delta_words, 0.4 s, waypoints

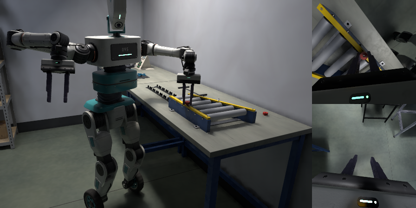R -409 305 951, 2 91 -42, -98 -7 -19, 52. L 187 428 1306, 0 100 0, -99 0 15, 28. Base. Camera 523, 0 32 95, 100 -1 0

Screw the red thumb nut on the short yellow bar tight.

R right 0 L near 1 cw 51 close 10
